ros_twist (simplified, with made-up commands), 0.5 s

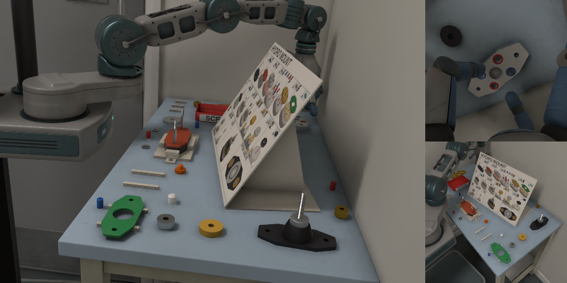R 706 281 64, 0 0 -100, 99 16 0, 50, tips 0 -35 158, 124 0 138, 0 34 157, -124 0 138. Base. Camera 378 -987 430, 6 93 -37, 100 -3 7

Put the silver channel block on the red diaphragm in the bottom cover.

twist: {linear: {x: 0.002, y: -0.001, z: 0.000}, angular: {x: 0.00, y: 0.00, z: 0.00}}
gripper: {position: 0.051}
thumb: {thumb_x: 0.000, thumb_y: 0.000, thumb_z: 0.000}
index: {index_x: 0.000, index_y: 0.000, index_z: 0.000}
middle: {middle_x: 0.000, middle_y: 0.000, middle_z: 0.000}
ring: {ring_x: 0.000, ring_y: 0.000, ring_z: 0.000}
cmd_vel: {linear: {x: 0.000, y: 0.000}, angular: {z: 0.000}}
